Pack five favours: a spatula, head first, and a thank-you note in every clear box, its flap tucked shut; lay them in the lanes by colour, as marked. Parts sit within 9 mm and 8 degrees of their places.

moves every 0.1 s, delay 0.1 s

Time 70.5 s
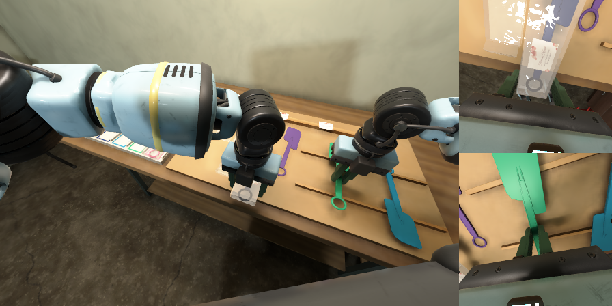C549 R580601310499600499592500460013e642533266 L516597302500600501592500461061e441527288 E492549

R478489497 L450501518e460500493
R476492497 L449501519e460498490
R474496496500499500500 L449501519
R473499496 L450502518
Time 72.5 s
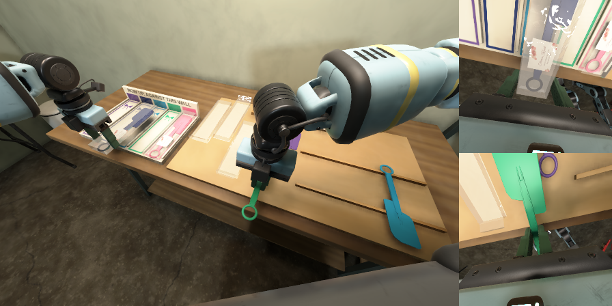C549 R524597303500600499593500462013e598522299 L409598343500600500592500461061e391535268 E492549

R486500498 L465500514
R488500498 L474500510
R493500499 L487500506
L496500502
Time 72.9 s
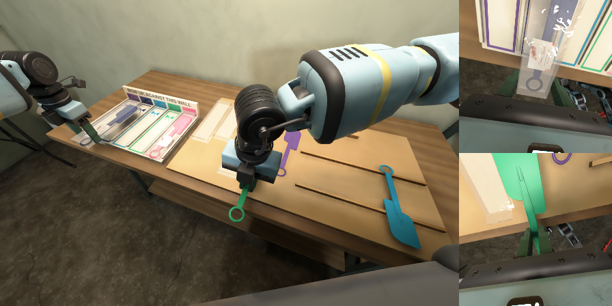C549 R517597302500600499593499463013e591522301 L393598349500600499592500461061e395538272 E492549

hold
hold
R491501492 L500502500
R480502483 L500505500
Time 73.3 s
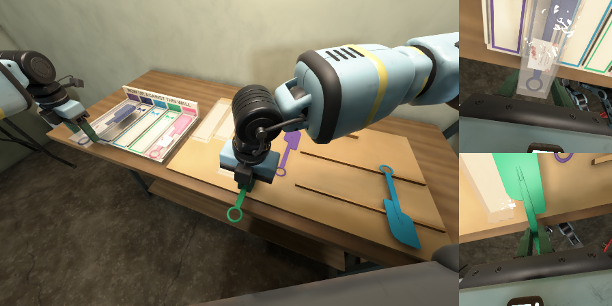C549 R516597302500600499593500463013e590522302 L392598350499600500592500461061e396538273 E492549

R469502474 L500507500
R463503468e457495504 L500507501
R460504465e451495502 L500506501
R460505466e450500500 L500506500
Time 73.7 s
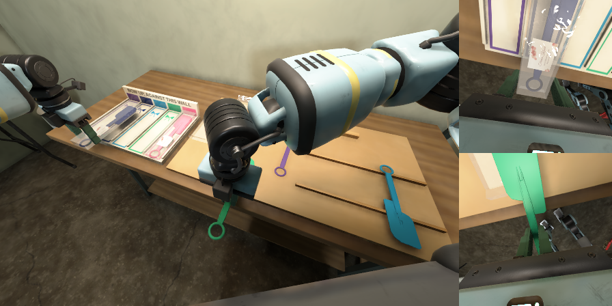C549 R505598292500600499593499463013e578521303 L392601350499600500592500461061e396539273 E492549

R466513471 L500505500
R475521480 L500507500
R490522497 L500506500
R502517513 L500506500
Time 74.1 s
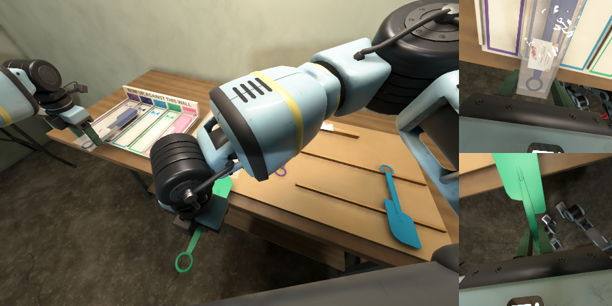C549 R490603280501600499593499463013e559523304 L392603350499600500592500461061e396540273 E492549

R510510525 L500505500
R513504532 L501505501
R515501537 L500504500
R516501539 L500502500
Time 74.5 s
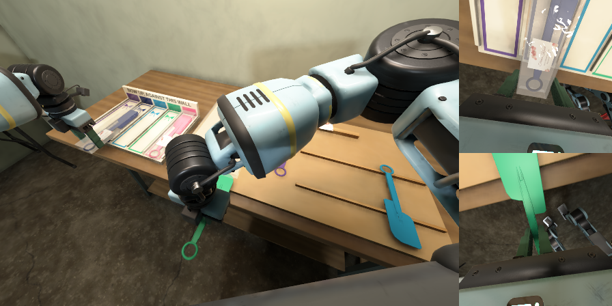C549 R494608291500600499593500463013e566528305 L392606350499600500592500461061e396542273 E492549

R514501534 L500501500
R510501526501500500500e510500500
R506502515502500499500e502496499 L500502500
R502503507503500499514e498497500 L500502500500500500510e501499501
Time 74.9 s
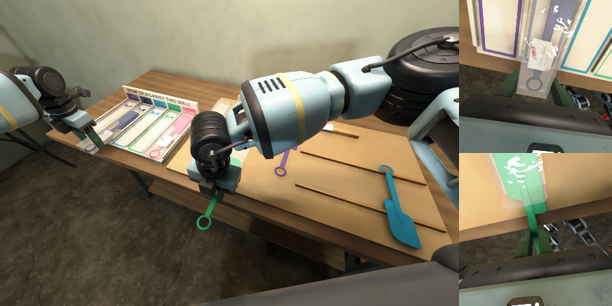C549 R499609304500600500593500463013e572528305 L392606350499600500592500461061e396542273 E492549

hold
hold
hold
R500500500
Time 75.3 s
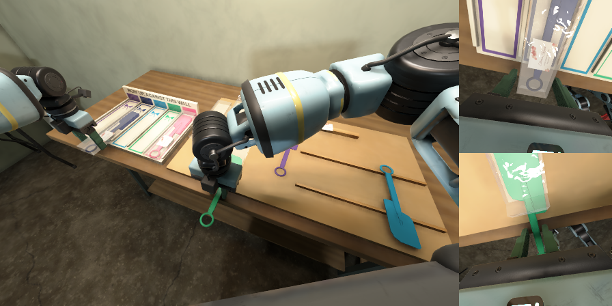C549 R499610305501600502593500463027e571528305 L392607350499600500592500461071e396542273 E492549

hold
hold
R500492500 L496499491496500502500
R500484500 L493499483492500503500
R500477500 L492499480491499504500
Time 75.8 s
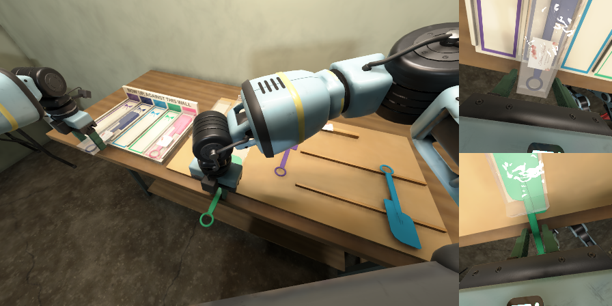C549 R499608305501600502593500463027e571528305 L392607349498600497592501461071e396542273 E492549

R500474500 L492500480491500504500
R500477500 L493499481492500503500
R500483500 L494499484492500503500
R500491500 L496499490
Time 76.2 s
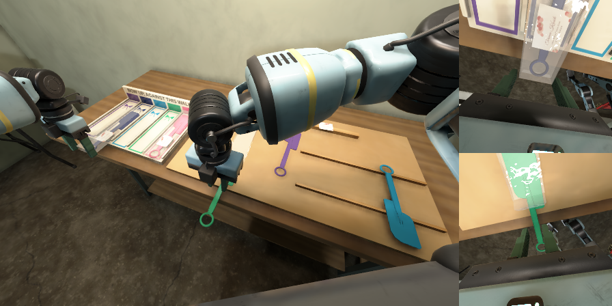C549 R499599305501600502593500463027e573523304 L388606340493599485592501462071e394541272 E492549

R500497500
hold
R500500500500500500524 L500500500500500500464
hold
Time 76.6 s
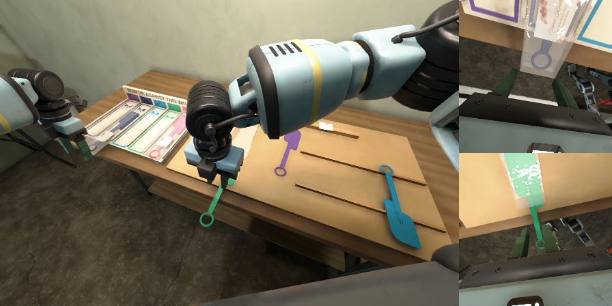C549 R499596305501600502593500463027e573522304 L387606338491598481592501462071e394541272 E492549

hold
hold
hold
hold
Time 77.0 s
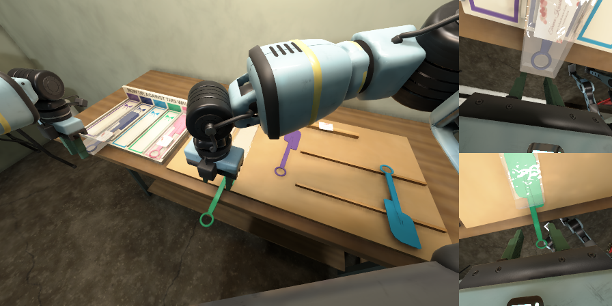C549 R499596305501600502593500463051e573522304 L387606338491598481592501461035e394541272 E492549

R501500501500501500500
R509500506500504500500 L502500504
R519500513500508500500 L504501508
R530501521500513500500e527498497 L506501514503500498500
R538501526500516500500e533498495 L507501519507500497500
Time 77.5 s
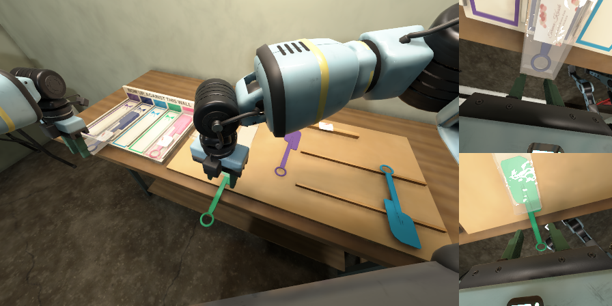C549 R505596309501600502590500456051e580522303 L388606340492598481592501461035e397542274 E492549

R541501528500518500500e535501494 L508500521508500497500
R542501528500519500500e535503493 L509500521508500497500
R542501529500519500500e533504492 L507500518508500497500
R542501529500518500500e530503491 L506501515507500498500
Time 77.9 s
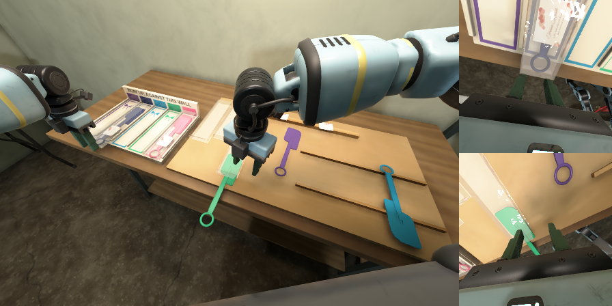C549 R520597319501600501577500436051e592522301 L391607348496600491592500462035e400542276 E492549

R542501529500518500500e529503490 L504501512505500498500
R542501529500519500503e526503490 L504500509504500498500
R543502530500519500500e524504490 L500495500
R542501529500518500500 L497489492
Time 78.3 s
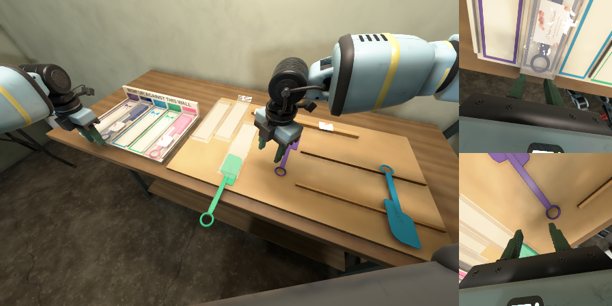C549 R538597331501600501556500417054e604524297 L394607353499600499592500462035e401543277 E492549

R542500529500518500500 L496479491
R542501529500519500500 L498474494
R543501529500519500500 L499475497
R542502529500519500500e509503495 L499482498
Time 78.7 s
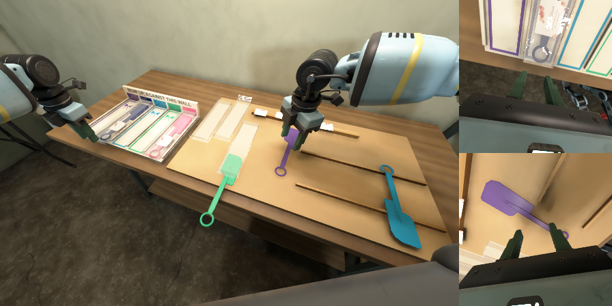C549 R556597344501600500531500405054e612526294 L393599350499600500592501462035e396539273 E492549

R541501528501518500500 L499491499
R541501529501518500500
R543501529500519500500 L500500500
R542501529500519500500
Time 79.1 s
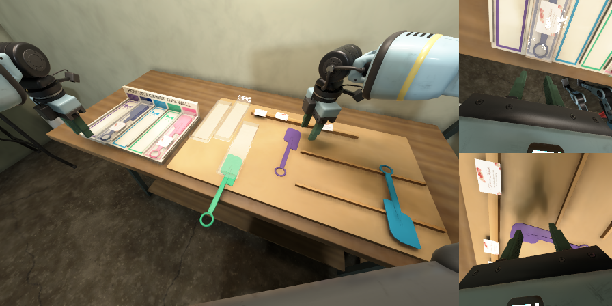C549 R575598356501600500504500400054e615529292 L392594350499600500592500462035e395537272 E492549

R540501528500518500500
R538501526500516500503
R530501521500513500500
R520501514500509500500
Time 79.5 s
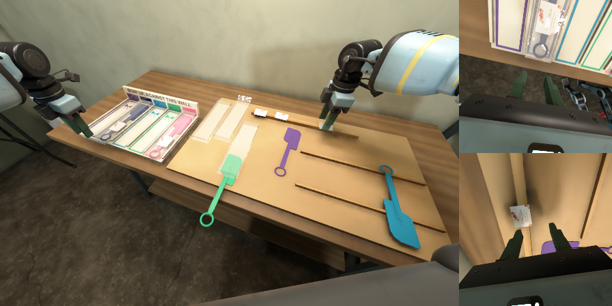C549 R592599368500600499478499403055e612533295 L392594350499600500592500462035e396537272 E492549

R510500508501505500500
R504500502
R501500500
hold
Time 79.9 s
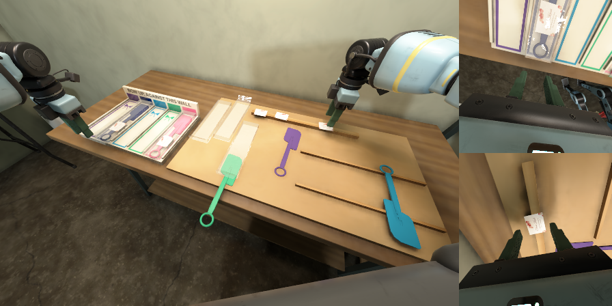C549 R598599372500600500469500405057e610534296 L392594350499600500592500462035e396537272 E492549

hold
hold
R500508500500500500495
R500516500500500500491
R500520501
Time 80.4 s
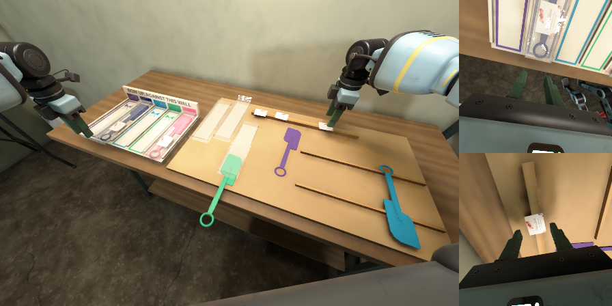C549 R598600372500600500469500405055e610535296 L392594350499600500592500462035e396537273 E492549

R499517501
R499512500
R500506499
hold
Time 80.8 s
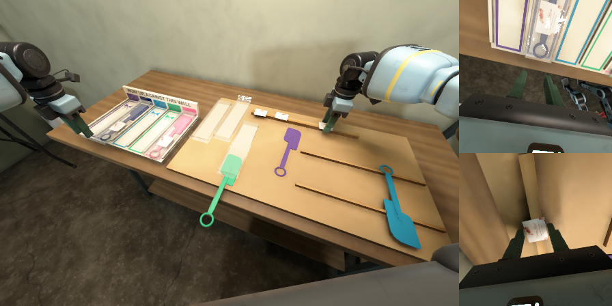C549 R597607372500600500469500405048e609539297 L392594350499600500592500462035e396537272 E492549

hold
R500500501500500500491
hold
R500500500
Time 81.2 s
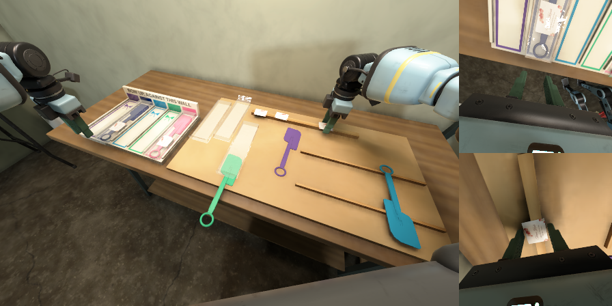C549 R598608372500600500469500405042e609539297 L392594350499600500592500462035e396537272 E492549

hold
R500498500 L501500499
R500488500 L506500495
R497477497500498500500e503483497 L511500491500500500497
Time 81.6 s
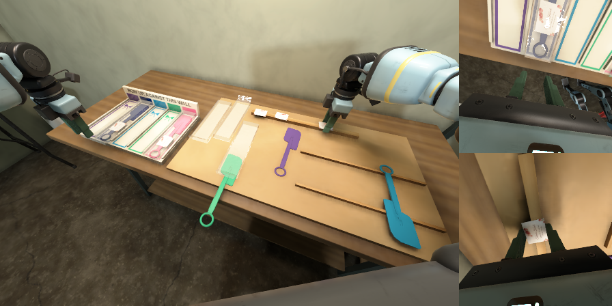C549 R598607372500600500469500405041e609539297 L392594349499600500592500462035e395537272 E492549

R484475488500493500500e509479493 L515500488e488492490
R469480478500487500500 L518501485500500500496
R459490471500482499500 L522500483
R456498468500481500500 L525501482
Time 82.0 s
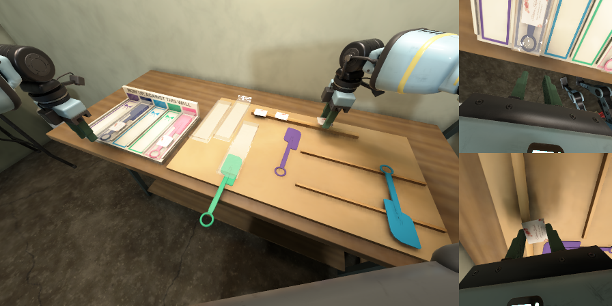C549 R589598366500600500482500402041e613531294 L399594344499600500592501462030e390534268 E492549

R455502468499481500500 L526500481
R455502468499480500500 L526501480500500500496
R454502467500480500500e496492501 L526501480
R454502467500480500500 L527501480
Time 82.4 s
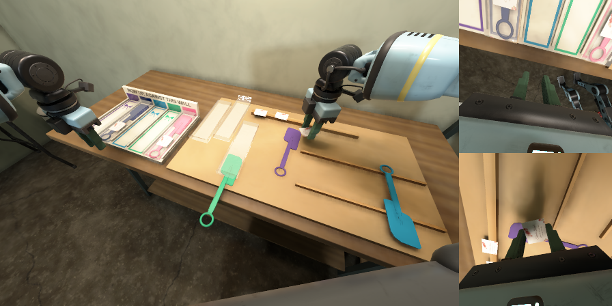C549 R569598352501600500511500401041e615528292 L410595335499600501592502462026e385533263 E492549

R454502468499481501500 L526500480
R454502468499481501500 L526501480499500499496
R455502468500480500500 L526501480e498495496
R455502468500480500500e480494509 L526501480
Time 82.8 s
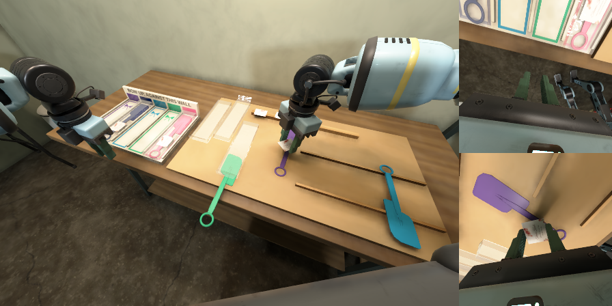C549 R550599338500600500539500408041e611526294 L422595327499600500592501462022e383532260 E492549

R455502467499480500500 L527500480
R455501468499481500500 L527500480500500500496
R454503467499481500500 L527502479
R454502468500480501500 L526501480
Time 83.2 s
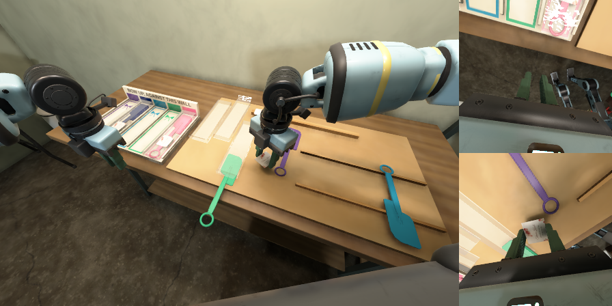C549 R530600324501600500564499423041e601524298 L433595318499600501592501462018e383530259 E492549

R455502467500480501500e466496509 L525500481
R455502467500481500500 L524500482500500500496
R456502468500481500500 L522501483
R458501470500482500500 L518501486
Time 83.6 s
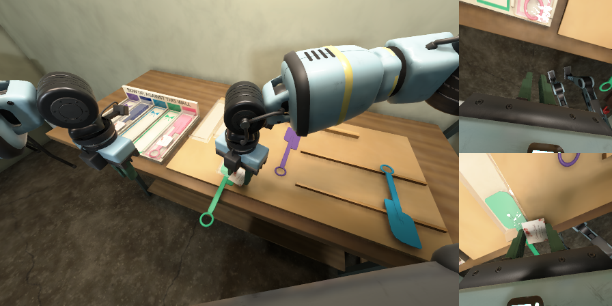C549 R511600310501600500584499445041e586523303 L444595309499600501592501462014e384529260 E492549

R466501476499485501500 L515501489
R476501483499490501500 L512500491
R488501492500495500500 L507500495
hold
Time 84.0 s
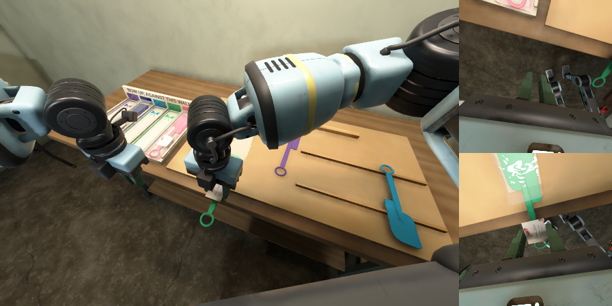C549 R498601301500600499593499463041e573524304 L450595305499600501592501462014e386528262 E492549

R500500500
L500500500
hold
hold
R502508503501500500500
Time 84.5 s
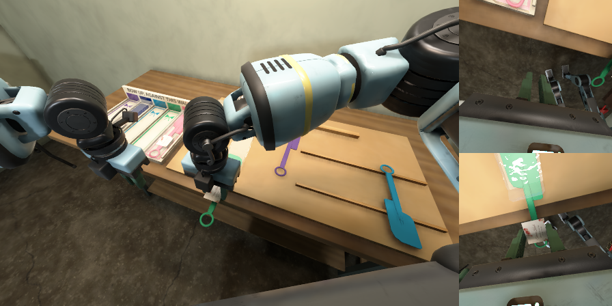C549 R498601301501600500593499463041e571524305 L450595305499600501592501462014e386528262 E492549

R503516505503500499500e498504501
R502520504e495504501
R500517501e495505501
R500512500e498505501
